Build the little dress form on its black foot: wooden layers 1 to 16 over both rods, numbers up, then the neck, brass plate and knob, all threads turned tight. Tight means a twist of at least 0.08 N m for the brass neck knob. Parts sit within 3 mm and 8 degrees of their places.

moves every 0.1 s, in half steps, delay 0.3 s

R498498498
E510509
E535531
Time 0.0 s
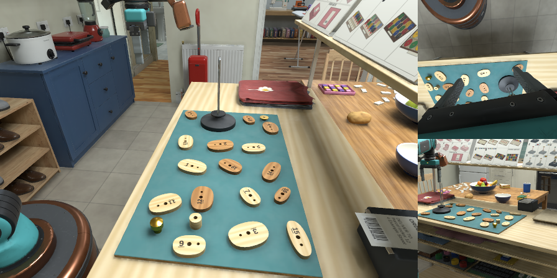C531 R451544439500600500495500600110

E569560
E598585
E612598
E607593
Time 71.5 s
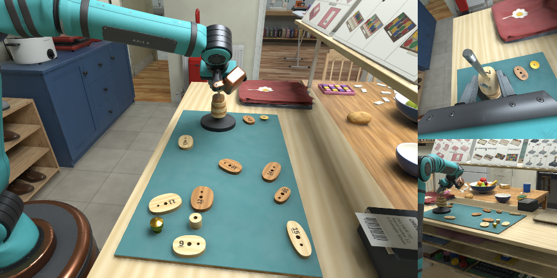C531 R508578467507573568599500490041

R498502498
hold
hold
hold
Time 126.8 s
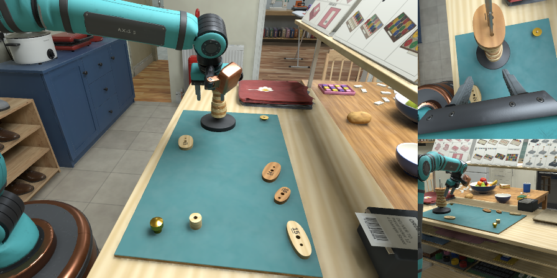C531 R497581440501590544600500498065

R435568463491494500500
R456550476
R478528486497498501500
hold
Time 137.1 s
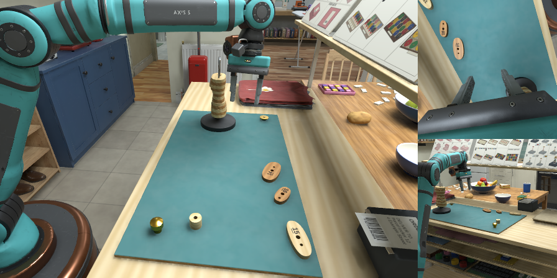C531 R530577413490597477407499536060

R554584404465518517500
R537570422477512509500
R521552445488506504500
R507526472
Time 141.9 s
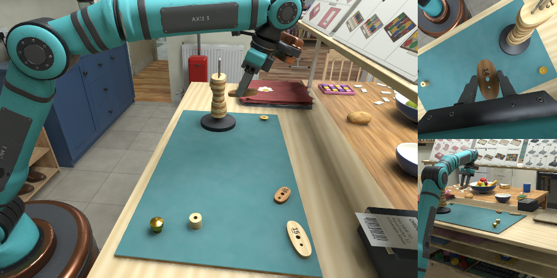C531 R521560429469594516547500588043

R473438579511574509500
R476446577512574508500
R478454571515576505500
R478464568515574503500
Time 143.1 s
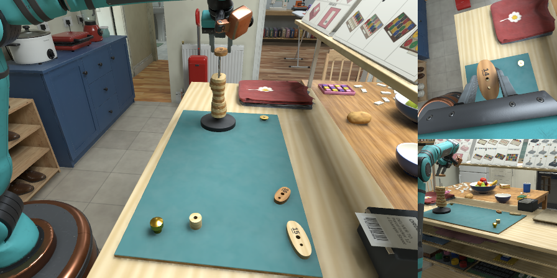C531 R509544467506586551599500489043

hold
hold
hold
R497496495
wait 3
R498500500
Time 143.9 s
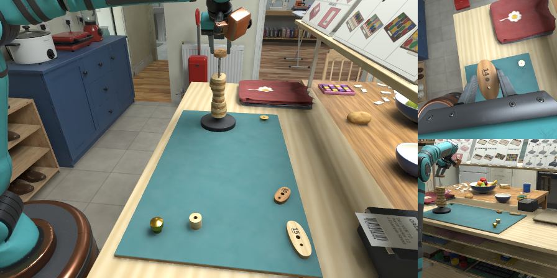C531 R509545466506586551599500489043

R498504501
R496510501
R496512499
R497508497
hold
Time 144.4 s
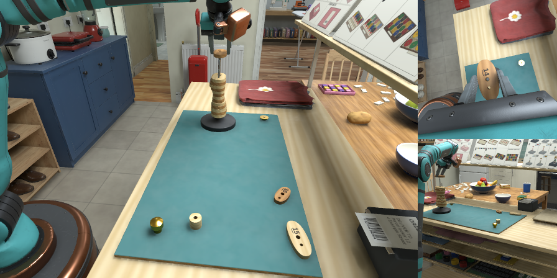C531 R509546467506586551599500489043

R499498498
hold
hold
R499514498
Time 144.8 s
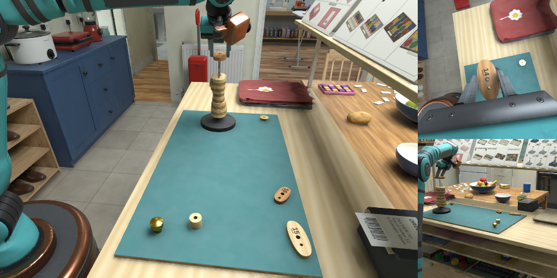C531 R509547467506586551599500489043

R498534500
R498558500
R498568500
R497560497
R499542498
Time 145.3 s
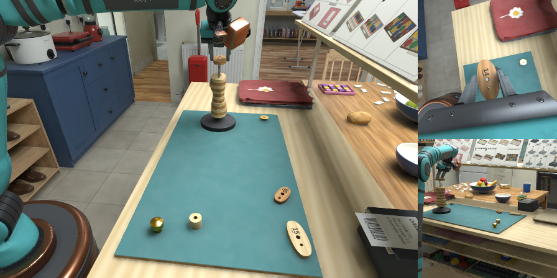C531 R509555467505586551599500489043

R499520498
R499508498500500500511
hold
hold
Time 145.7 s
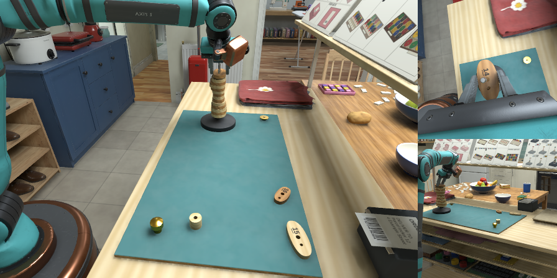C531 R509563467506586551599500489043

hold
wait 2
R494488474
R491484442
R490492399
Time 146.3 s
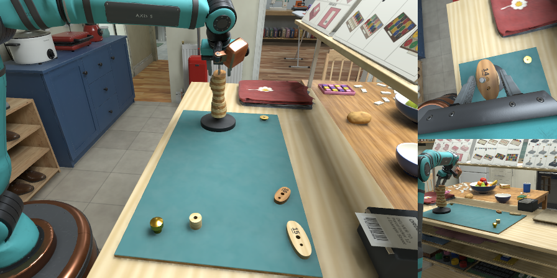C531 R509563467505586551599500489054

R494512371498500500500
R504528355496498501500
R517538352494496501500
R530542353491494502500
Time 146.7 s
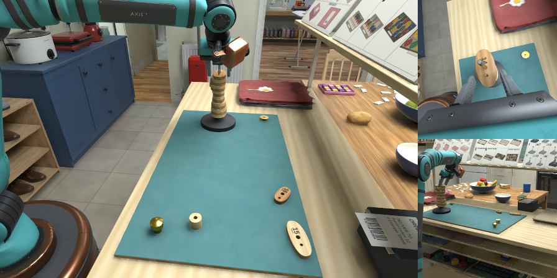C531 R507562454506586551599500489054

R538542355489494501500
R544540357489494501500
R550538358492496500500
R553538357492496499500
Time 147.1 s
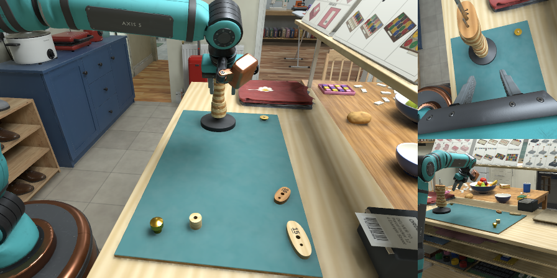C531 R511570426504588548600500492054

R553538357489494501500
R550538359489494500500
R547542360491496501500
R543544360494496500500
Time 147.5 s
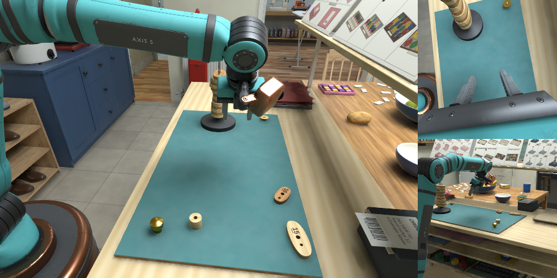C531 R522578395502590543600500496054

R543546360494496499500
R545548360
R546550362
R548550366
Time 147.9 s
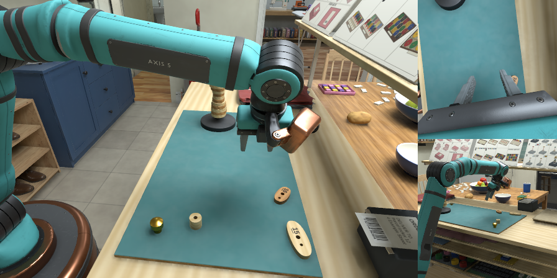C531 R530585372500592540600500499054

R550548376498500499500
R545538400
R534526430
R517510464
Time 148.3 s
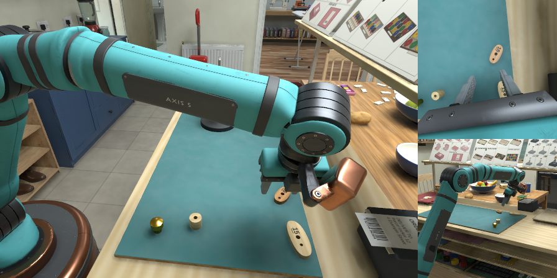C531 R540596342500592539600500499054

R506502487498500499500
hold
hold
hold
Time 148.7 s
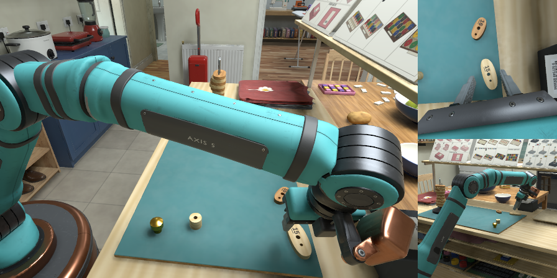C531 R545600333500592538600500500054

hold
R497496505
R499496506
hold
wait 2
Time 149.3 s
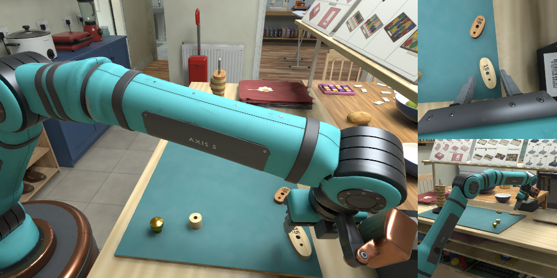C531 R545600333500593538600500500054

hold
R496518509
R498536514
R498544514
R498536508
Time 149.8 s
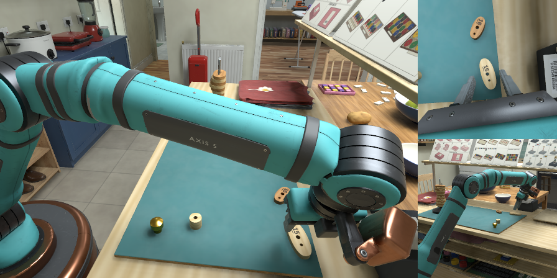C531 R545601333500593538600500500054

R498524504
R498516504
hold
R497500501
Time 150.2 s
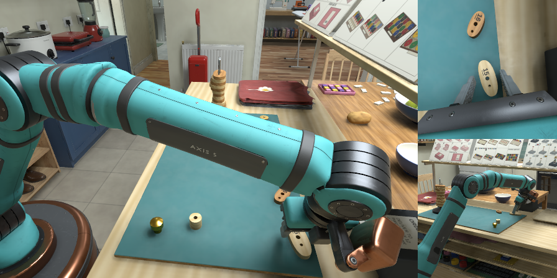C531 R545609335500593538600500500054

hold
R497496501500500500472
hold
hold
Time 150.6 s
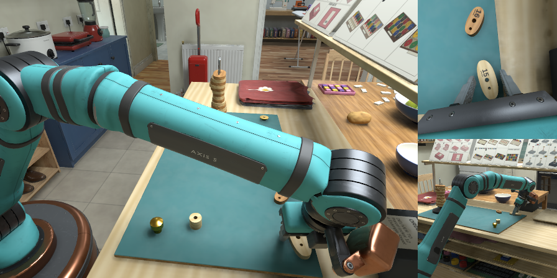C531 R545610335500593538600500500054

hold
hold
hold
R496472509
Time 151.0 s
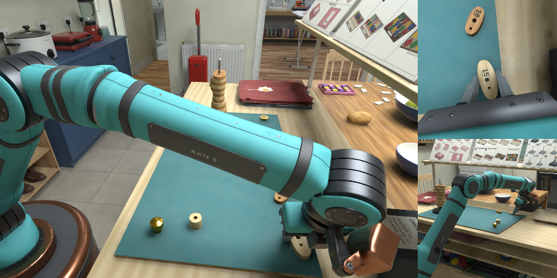C531 R545610335500593538600500500036

R494444522
R485418555
R477412589
R472416618
R471424630
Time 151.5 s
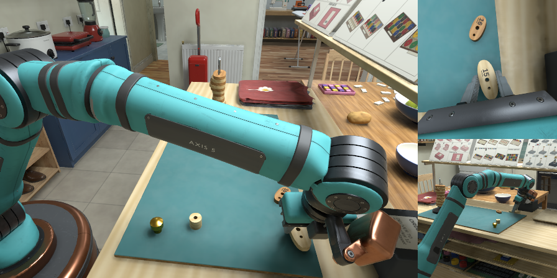C531 R544600342500593538600500499036

R472432635
R472434635
R474434636
R474432636
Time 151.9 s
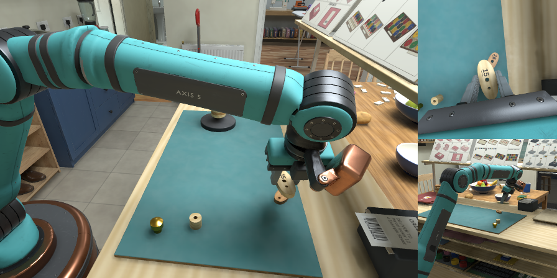C531 R539587363500593537600500500036

R474430636
R474428634
R475424633
R473424632
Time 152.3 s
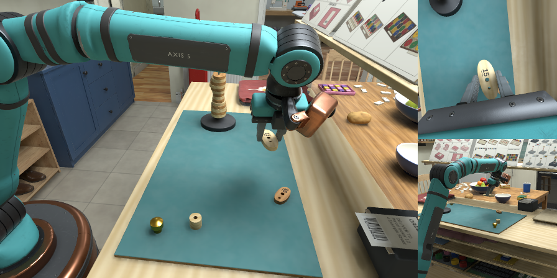C531 R535575389500593537600500500036

R472424631500504500500
R467424631502506501500
R464424629503508499500
R461430630503510499500
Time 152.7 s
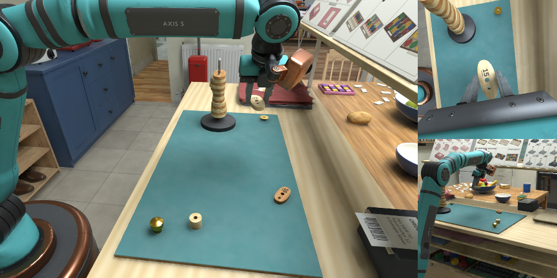C531 R530561414500593537600500499036

R454438631503510499500
R447446632502510501500
R440464631502510501500
R438480624500510500500
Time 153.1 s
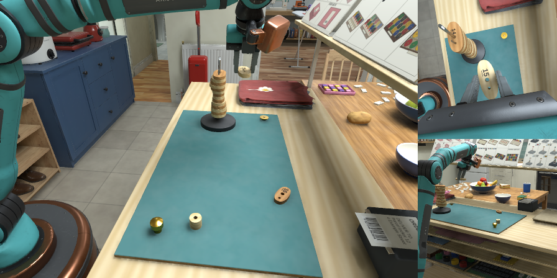C531 R523548439503593537600500493036

R445496599500508500500
R458504568
R478508535
hold
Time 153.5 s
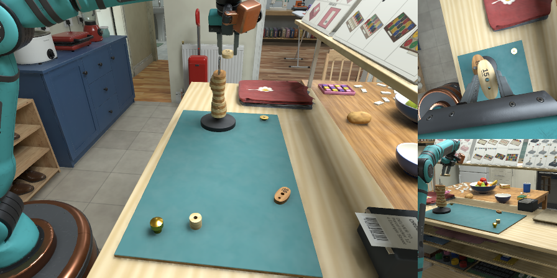C531 R512544463505593537599500486036

hold
hold
hold
hold
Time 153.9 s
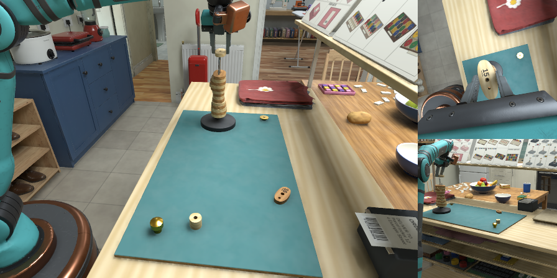C531 R509545468505593537599500486036

R497496495
hold
R497496495
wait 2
R496500494
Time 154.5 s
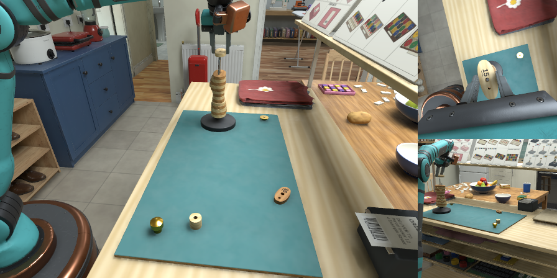C531 R509545467505593537599500486036

R496504494
R496510494
R497512497
R499508497
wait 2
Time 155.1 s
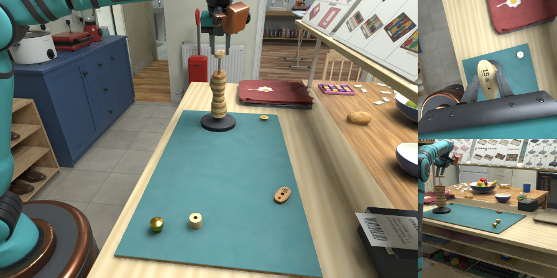C531 R509547467505593537599500486036

hold
R497512497
R497530497
R499548497
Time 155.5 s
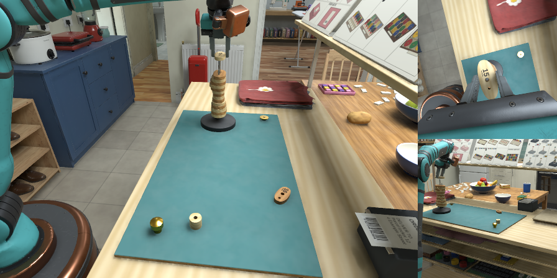C531 R509548467505593537599500486036

R499554497
R499548497
R497532497
R497516497
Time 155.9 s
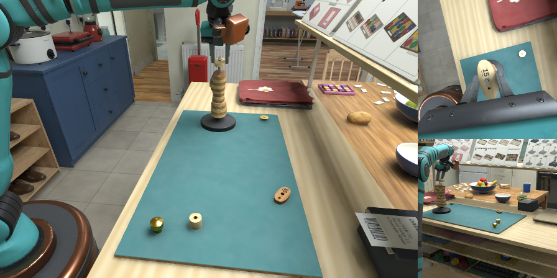C531 R509556467505593537599500486036

R497506497501500498511
R499500497
R499498497500500500500
hold
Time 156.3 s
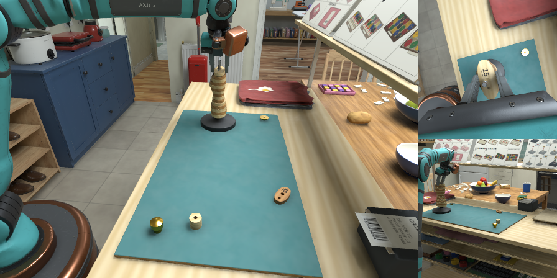C531 R509561467506593537599500486047

hold
hold
R495488477
R493482449
R493488410
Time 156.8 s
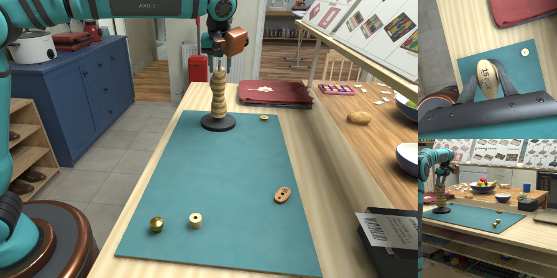C531 R509561466505593537599500486047

R498502384
R508524368
R519536368
R528546370500506500500
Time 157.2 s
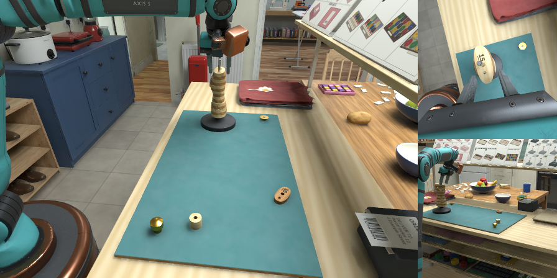C531 R508560452505592538599500486047

R536546373503514499500
R546546376502524499500
R553544378504532499500
R558546382505536497500
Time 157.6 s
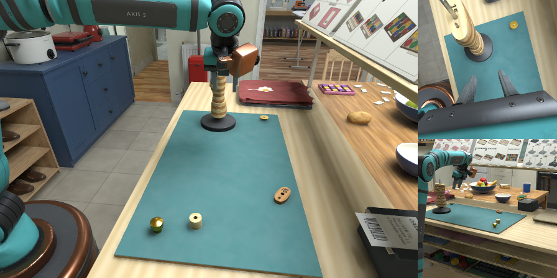C531 R514569424508592539598500480047

R559546382507534497500
R560548383506532497500
R560552385508532494500
R560558388508530494500
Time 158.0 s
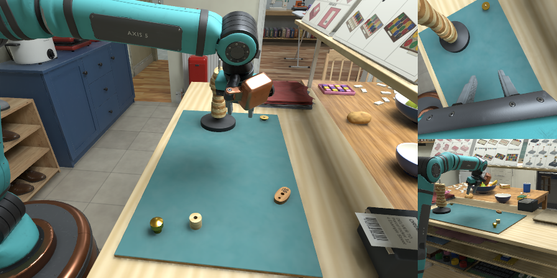C531 R524577404516590540592500462047

R557560390509528493500
R555564393507524495500
R550564401505518495500
R539552421
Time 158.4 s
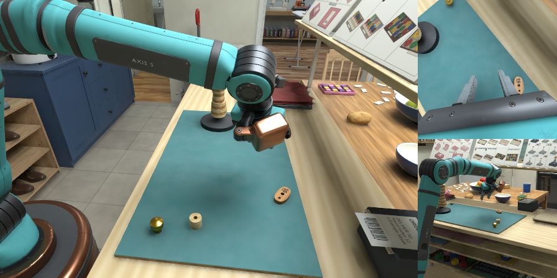C531 R536588382527587541583501444047

R527538446499506498500
R514518472
hold
hold
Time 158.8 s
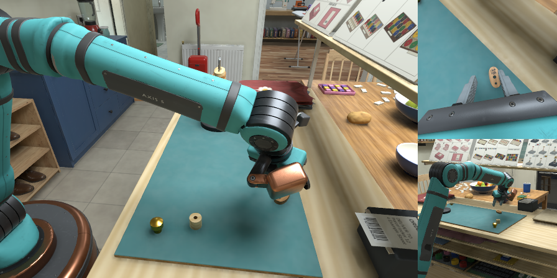C531 R544599365532586541578501438047

hold
R499498503
hold
R499498504
R500498506
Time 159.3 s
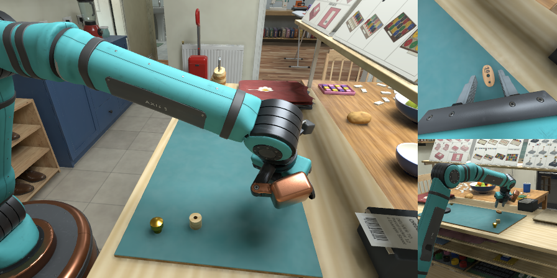C531 R545600365532586540578500437047

hold
hold
hold
R502516506
R504536511500498500500
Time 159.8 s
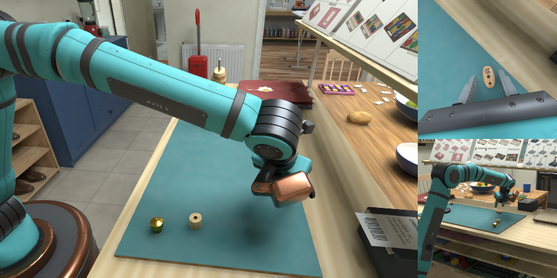C531 R545600365532586540578500437047

R506544511
R503536508
R499524503
R497516503
R498506501
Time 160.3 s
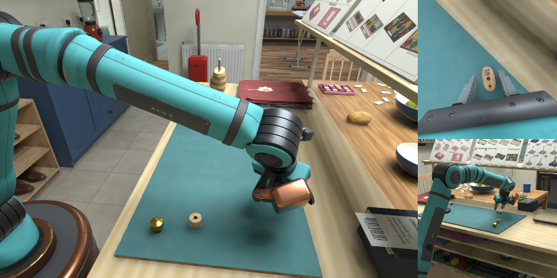C531 R546607367532586541578500438047

hold
hold
R499498503500500500472
hold
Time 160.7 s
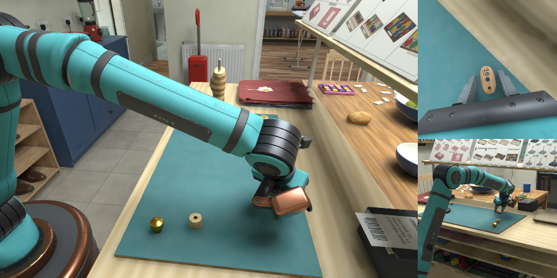C531 R546610367532586541578500438047

hold
R498496501
hold
hold
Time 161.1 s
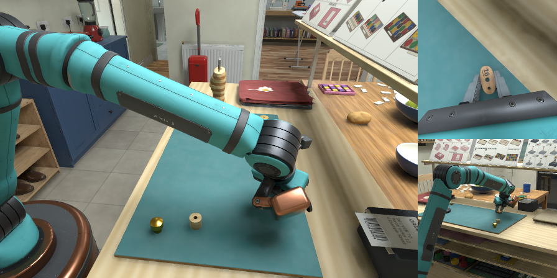C531 R546610367532586541578500438030

hold
R495472510
R489444525
R476418556
R463408586500498500500
R459408611500492500500
R459410619500484500500
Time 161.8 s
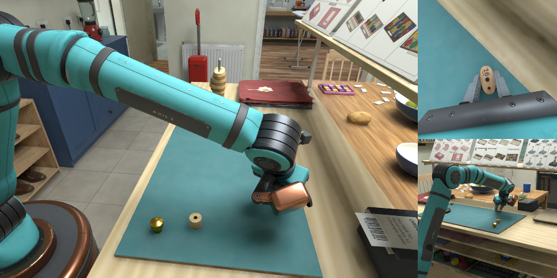C531 R545604369532586541578500438030

R462414624500478500500
R463414623500474500500
R463410625502472500500
R465410624502470500500
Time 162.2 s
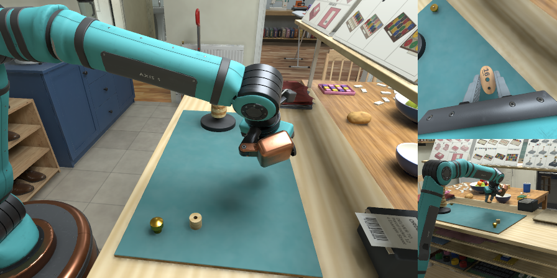C531 R538587390529586542582500443030

R465410623502470500500
R464410623502472500500
R460410623502472500500
R456412623502470500500
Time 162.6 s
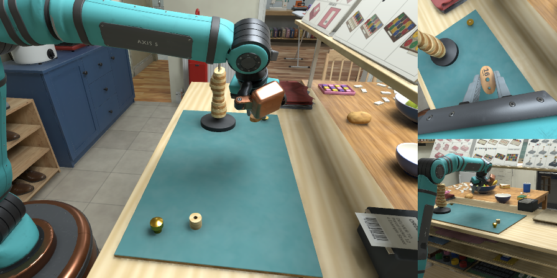C531 R531568416520586547592500461030

R453418625502470500500
R447426624502472500500
R438440625502478500500
R433454618502486500500
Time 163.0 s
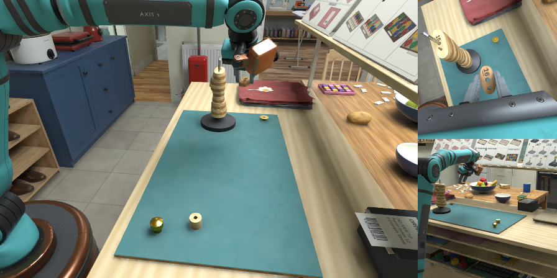C531 R524554437513586550597499476030

R443478597
R460500569
R479508536
hold
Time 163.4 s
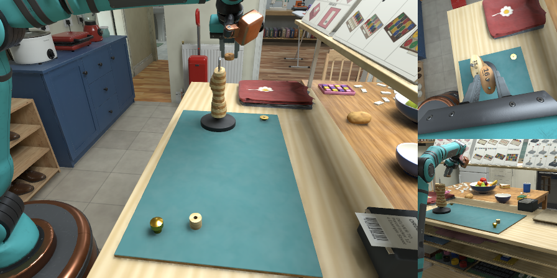C531 R512544460506586551599500489030

hold
hold
hold
hold
